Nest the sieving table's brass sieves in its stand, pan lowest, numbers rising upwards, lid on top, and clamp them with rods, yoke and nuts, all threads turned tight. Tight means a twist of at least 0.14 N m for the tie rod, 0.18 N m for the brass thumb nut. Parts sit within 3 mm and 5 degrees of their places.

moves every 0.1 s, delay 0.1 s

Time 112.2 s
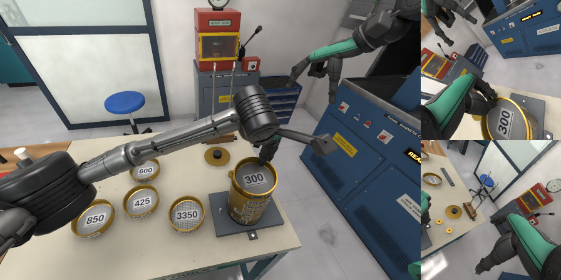C542 R569551362500600500434500576096t515488623i524605624m506606625r490540566l479539560e614551282 L538584325500600500444500417000t515459624i523447626m506447626r490457556l478458551e443558287

L501507502
L501507503
L501507502
hold
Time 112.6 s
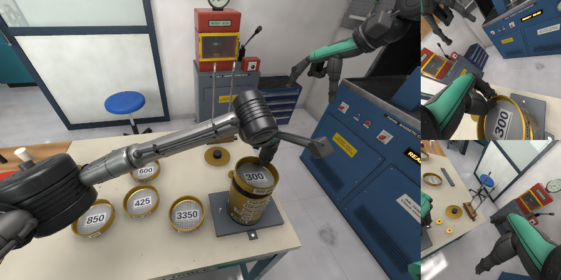C542 R569551362500600500434500576096t515488623i524605624m506606625r490540566l479539560e614551283 L538585327501600501444501417000t515458623i523447626m506447626r490457556l478458551e443559287

hold
hold
L500501500
L499496500
L500486500
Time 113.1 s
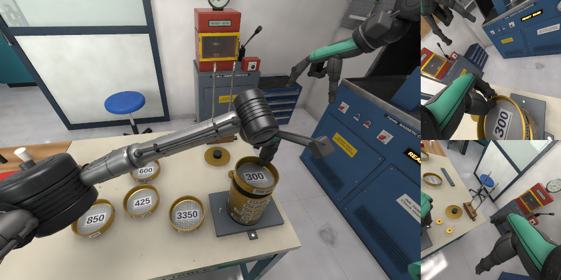C542 R569551362500600500434500576096t515488623i524605624m506606625r490540566l479539560e614551282 L538585326500600500444500417000t515458623i523447626m506447626r490457556l478458551e444559287

L500477500t502485494i499508496m499508496
L500478499
L500485499
L500492500
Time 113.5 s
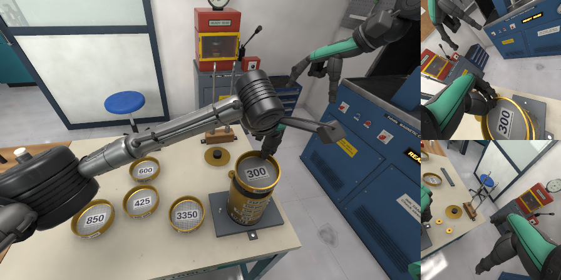C542 R569551362500600500434500576096t515488623i524605624m506606625r490540566l479539560e614551282 L538578326500600500444500417000t515459624i524447625m506447626r490457556l478458551e445556288

hold
hold
hold
L500499499
hold
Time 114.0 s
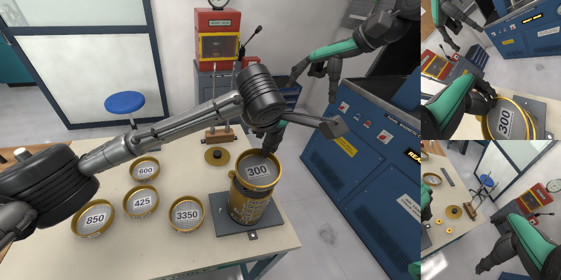C542 R569551362500600500434500576096t515488623i524605624m506606625r490540566l479539560e614551282 L538576326500600500444500417000t515459624i524447625m506447626r490457556l478458551e445555288

hold
hold
L499503499
L497507498
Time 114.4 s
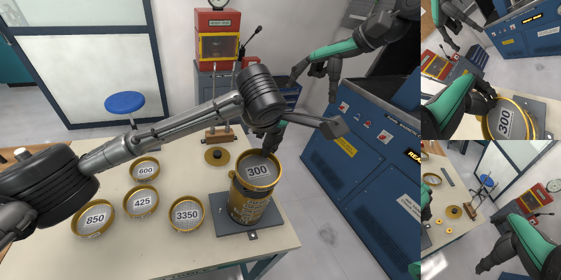C542 R569551362500600500434500576096t515488623i524605624m506606625r490540566l479539560e614551282 L538576326500600500444500417000t515459624i524447625m506447626r490457556l478458551e445555288

L497509497
L497509497
L498509498
L499510499
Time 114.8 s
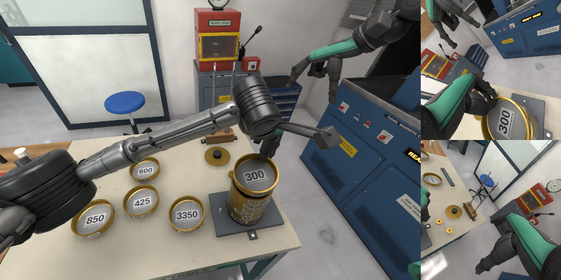C542 R569551362500600500434500576096t515488623i524605624m506606625r490540566l479539560e614551282 L537580325500600500444500417000t515459624i524447625m506447626r490457556l478458551e443557287

L499510498
L498509497e495502500
L498507498
L499505500
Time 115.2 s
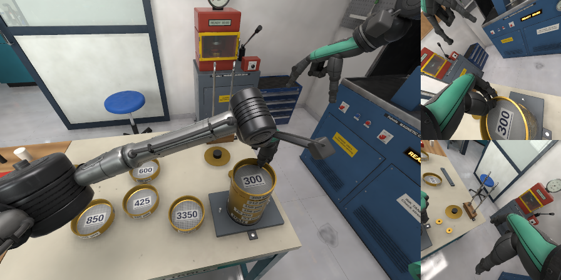C542 R569551361500600500434500576096t515488623i524605624m506606625r490540566l479539560e614550282 L537584324500600500444500417000t515459624i524447625m506447626r490457556l478458551e442558286

L501505502
L502506503
hold
hold
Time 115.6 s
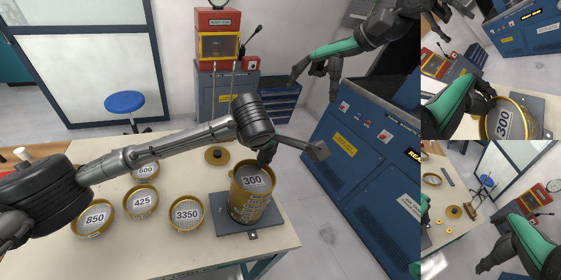C542 R569551361500600500434500576096t515488623i524605624m506606625r490540566l479539560e614551282 L537586325500600500444500417000t515459624i524447625m506447626r490457556l478458551e442559286

L500501500
hold
Lt501488496i498505498m500506497
Lt500496499i499502499m500502499
L500500500t500501500i500499500m500499500
Lt500501500m500499500
L500499500t500502500i500498500m500498500
L500495500t500502500i500498500m500497500
L499489500t500505500i500494500m500493500r500501501l500501501
L495482499t500509500i500492500m500491500r500500503
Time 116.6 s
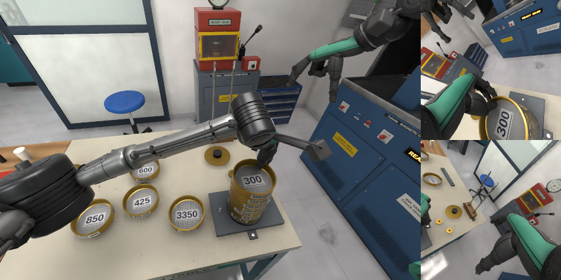C542 R569551361500600500434500576096t515488623i524605624m506606625r490540566l479539560e614551282 L537585325500600500444500417002t515462624i524445625m506445626r490457556l478458551e442559286

L490478500t500507500i500493500r500501504l501502505
L476483501r500501503l501501503
L462493502r500503504l501501505
L452501502r500502504l500501504
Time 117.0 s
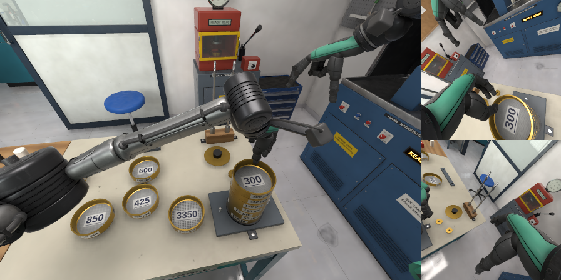C542 R569551361500600500434500576096t515488623i524605624m506606625r490540566l479539560e614551282 L532578325500600500444500417019t515470624i524437625m506436626r490458560l478460555e438556287

L448505503500500500500t500501500r500502503l500501504e454505484
L448511503r500500502e454505480
L450516503r500500502l501500501
L451521502
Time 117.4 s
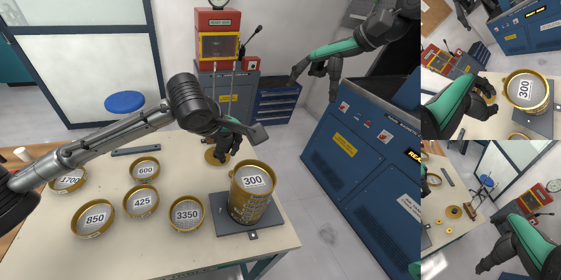C542 R569551361500600500434500576096t515488623i524605624m506606625r490540566l479539560e614551282 L511580326501600501444501417020t515471624i524436625m506436626r490461564l478461559e420559280

L452524503r500499501
L453525503
L453525503
L453525502
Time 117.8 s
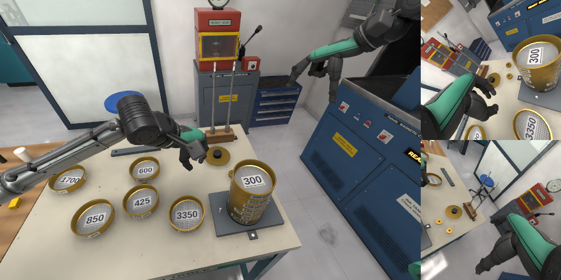C542 R569551361500600500434500576096t515488623i524605624m506606625r490540566l479539560e614551282 L490590327501600500444500417020t515471624i524436625m506436626r490460566l479461559e404563268

L453525503501500500500e472497468
L454525503
L456524503
L463522502
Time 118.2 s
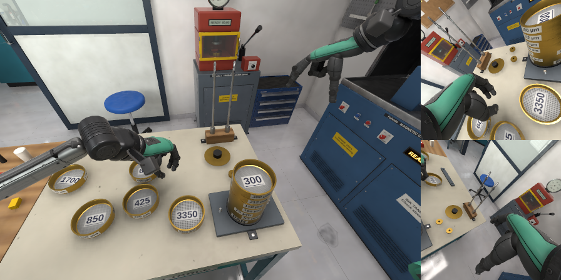C542 R569551361500600500434500576096t515488623i524605624m506606625r490540566l479539560e614551282 L468602328501600501443501418020t515471624i524436625m506436626r490460566l479461559e390562251

L472520501
L484516501
L494511500
L500506500
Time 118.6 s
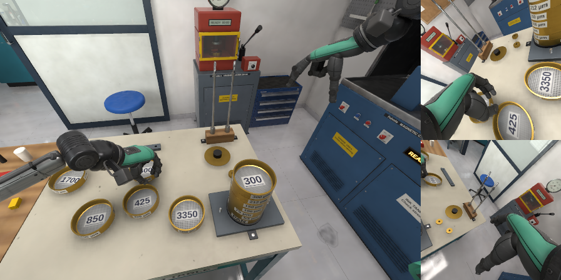C542 R569551361500600500434500576096t515488623i524605624m506606625r490540566l479539560e614551282 L458609329501600501443501418020t515471624i524436625m506436626r490460566l479461559e388562246

hold
hold
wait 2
L500503500
L500507499
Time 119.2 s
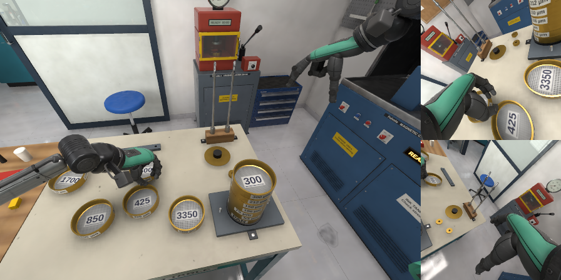C542 R569551361500600500434500576096t515488623i524605624m506606625r490540566l479539560e614551282 L458611329500600501443501418020t515471624i524436625m506436626r490460566l479461559e388562246

L500513499
L501518499
L501520499
L500518499t500498500i500502500m501504499
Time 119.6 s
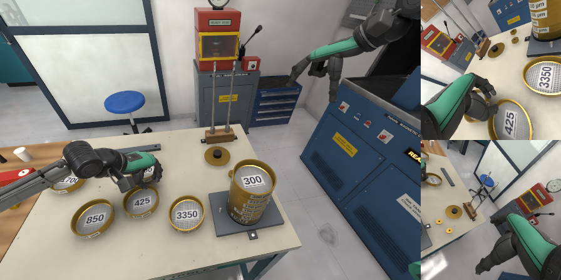C542 R569551361500600500434500576096t515488623i524605624m506606625r490540566l479539560e614551282 L458616328500600500443501418020t515471624i524436625m506436626r490460566l479461559e388564245

L500513500i499500500m501502499
L500509500t501493498i499503499m500504498r500500499l500500499
Lt500498500i500502500m500501500r500500501l500500501
L500501500t500496499m500502500r500500499l500500499
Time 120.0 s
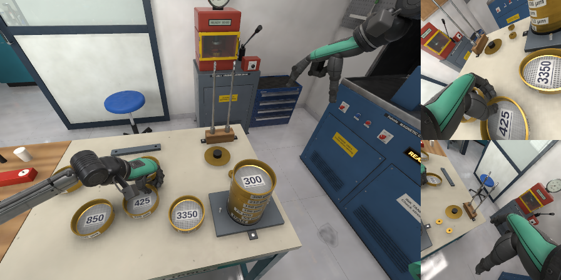C542 R569551361500600500434500576096t515488623i524605624m506606625r490540566l479539560e614551282 L458622328500600500443501418015t515468624i523438625m506439625r490460566l479461559e389566245

Lt501492498i499503499m500504499r500500497l500499498
Lt500499501i500502501m500503501r500500501l501500500
Lt499501502i500503501m500503501r500500502l500500501
Lt499501502m500503501
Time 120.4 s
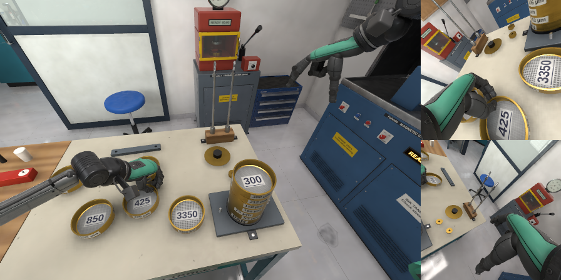C542 R569551361500600500434500576096t515488623i524605624m506606625r490540566l479539560e614551282 L458623328500600501443501418005t516462623i523441625m506442624r490460564l479461558e389566245

Lt500497501i500506500m500505500
Lt500495500i500506500m500505500
Lt500494500i500506500m500501500
Lt500495498i500502499m500502499
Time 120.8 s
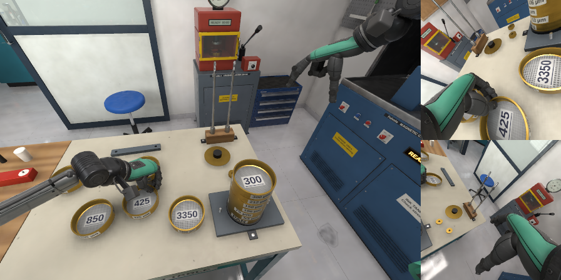C542 R569551361500600500434500576096t515488623i524605624m506606625r490540566l479539560e614551282 L458623328500600501443501418001t515462625i524446626m507446626r490460566l478461559e389566245

Lt501489495i499504497m499505497r500500497l501500498
Lt502483493i498507496m499509495
Lt502483493r500500497l501499497
Lt502484494r500500497
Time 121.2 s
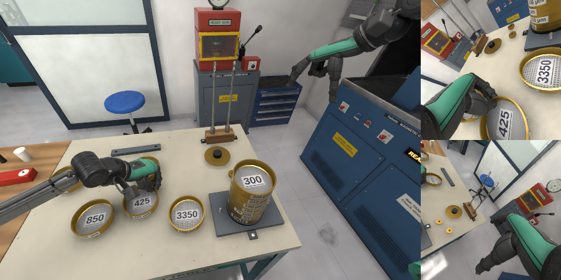C542 R569551361500600500434500576096t515488623i524605624m506606625r490540566l479539560e614551282 L458623328500600501443501418000t515460624i524447625m506447625r490460564l479461558e389566245

L500497500r500500497l501500498
L500492499r500500497l500500498
L500484499r500500497l500500498
L500475500
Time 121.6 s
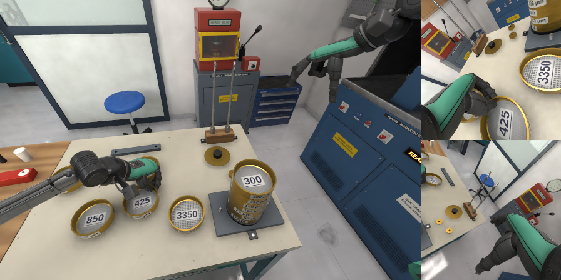C542 R569551361500600500434500576096t515488623i524605624m506606625r490540566l479539560e614551282 L458621328500600501443501418000t515460624i524447625m506447625r490460561l479460555e389566245

L504465499r500499497l500499498e497487506
L511457499
L522456498
L533461497r499499499l500499498
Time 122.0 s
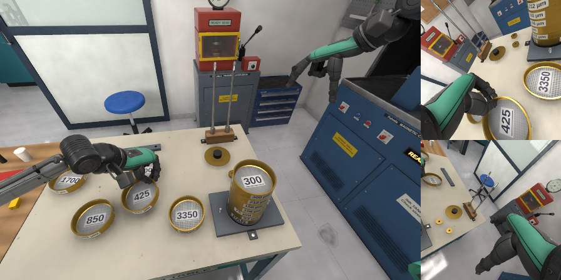C542 R569551362500600500434500576096t515488623i524605624m506606625r490540566l479539560e614551282 L461606328501600501443501418000t515460624i524447625m506447625r490459557l478459552e389561249

L541466497
L543468498
L544469497499500500500r500498499
L544469497
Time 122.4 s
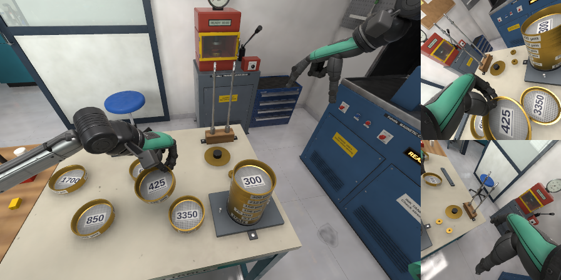C542 R569551361500600500434500576096t515488623i524605624m506606625r490540566l479539560e614551282 L476593327500600501443501418000t515460624i524447625m506447625r490458556l478458551e395561258

L543469497
L543469497e531487533
L544469497
L544470497
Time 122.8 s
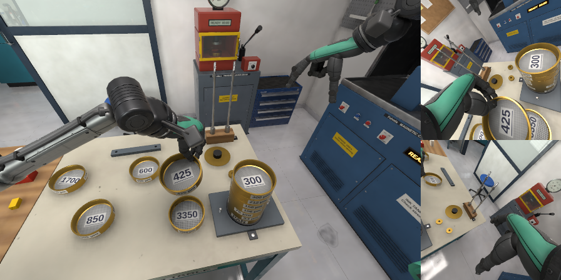C542 R569551361500600500434500576096t515488623i524605624m506606625r490540566l479539560e614551282 L494580327500600500444501417000t515460624i524447625m506447625r490457556l478458550e407558272

L546473497
L548478497
L550485497
L550492497
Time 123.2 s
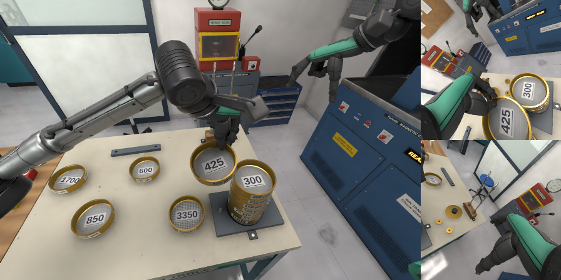C542 R569551361500600500434500576096t515488623i524605624m506606625r490540566l479539560e614551282 L514569326500600500444501417000t515460624i524447625m506447625r490457556l478458550e424552284

L547496497
L539499497
L527503498
L513506499
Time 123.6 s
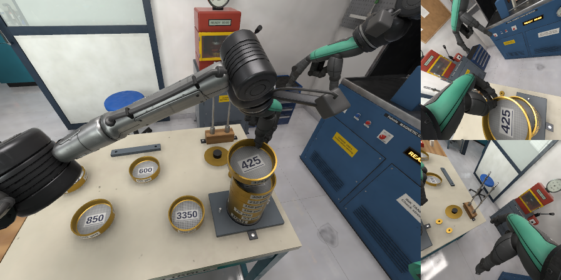C542 R569551361500600500434500576096t515488623i524605624m506606625r490540566l479539560e614551282 L534567325500600500444500417000t515460624i524447625m506447625r490457556l478458550e441549289

L504506500
L500504500
hold
hold
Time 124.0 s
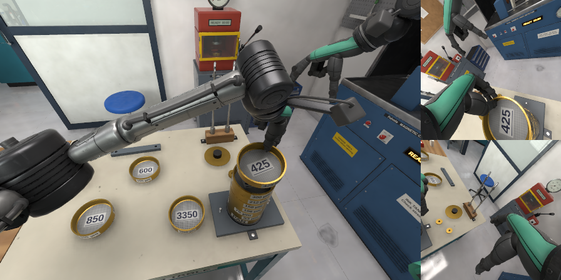C542 R569551361500600500434500576096t515488623i524605624m506606625r490540566l479539560e614551282 L537569325500600501444501417000t515460624i524447625m506447625r490457556l478458550e444549289

hold
hold
L499503500
L498507501
L497510502e495501499
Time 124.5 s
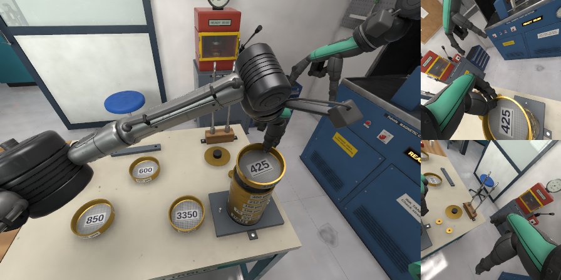C542 R569551361500600500434500576096t515488623i524605624m506606625r490540566l479539560e614551282 L537570325501600501444501417000t515460624i524447625m506447625r490457556l478458550e444550289

L497510502
L498510501
L499510499
L499510498
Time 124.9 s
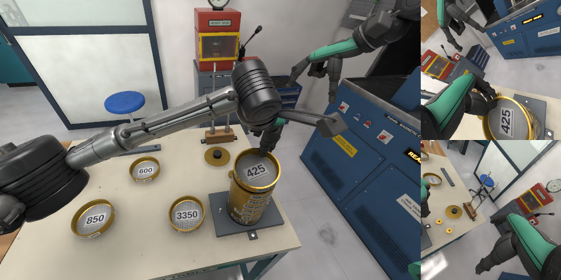C542 R569551362500600500434500576096t515488623i524605624m506606625r490540566l479539560e614551282 L536575326501600501444501417000t515460624i524447625m506447625r490457556l478458550e442552289

L499509497
L499508498
L500506500t501484493
L501506502
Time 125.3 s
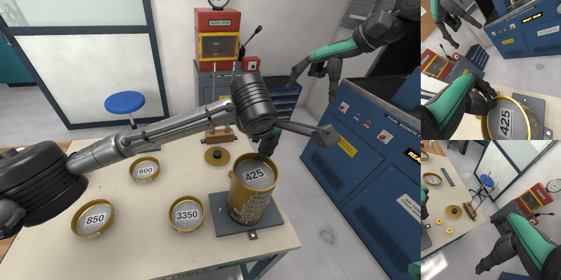C542 R569551362500600500434500576096t515488623i524605624m506606625r490540566l479539560e614551282 L536579325501600501444501417000t515460624i524447625m506447625r490457556l478458550e441554288

L502506504
hold
hold
L500500500
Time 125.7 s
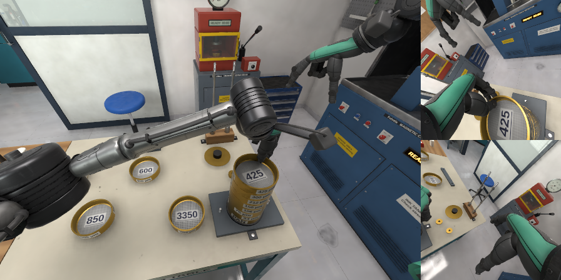C542 R569551362500600500434500576096t515488623i524605624m506606625r490540566l479539560e614551282 L536581326501600501444501417000t515460624i524447625m506448625r490457556l478458550e441555288

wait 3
Lt500492498i499504499m500504499
L500499500t500500501i500501500m500501500
Lt500501500i500499500m500499500
L500499500t500501499i500498499m500498499
L500495500t500501499i500497500m500497500
L499489500t500502499i500497500m500497500
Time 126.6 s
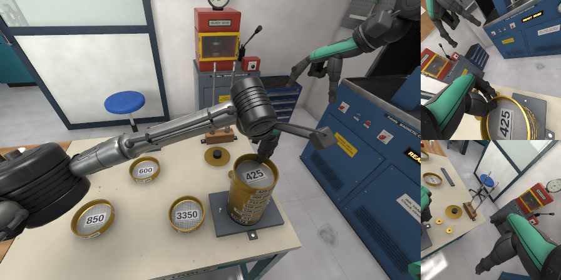C542 R569551362500600500434500576096t515488623i524605624m506606625r490540566l479539560e614551282 L536580326500600501444501417002t515462624i524445625m506446625r490457556l478458550e442554288

L496482501t500509500i500492500m500491500r500502504l500501503
L490477503t500508500i500492500m500492500r500501503
L476483509r500502507l501502506
L463492515t500501501r500501504l500501503
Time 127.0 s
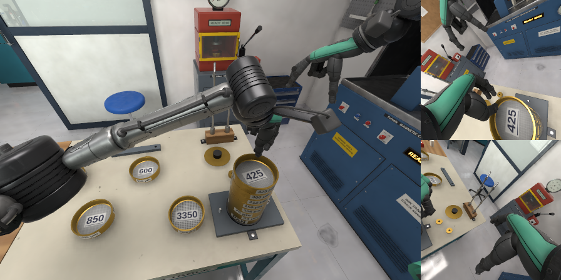C542 R569551362500600500434500576096t515488623i524605624m506606625r490540566l479539560e614551282 L533573327501600501444501417018t515470624i524437625m506437625r490458559l478459553e441552289

L455500518r500500504
L451504519m500499500r500500502l500500502
L451509520r500500502e463504487
L452514520r500500502
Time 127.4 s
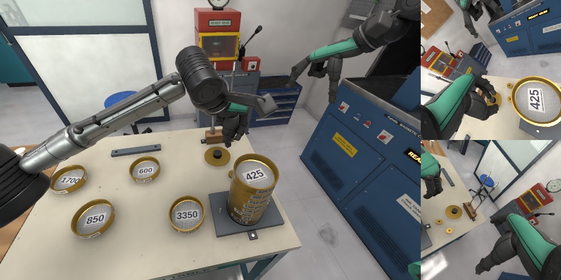C542 R569551362500600500434500576096t515488623i524605624m506606625r490540566l479539560e614551282 L514573335501600501444501417020t515470625i524436625m506436625r490459564l478460557e427553285

L454519518r500500501l501500501
L455523518r500501501l501500501
L456526518
L456526518l500501501
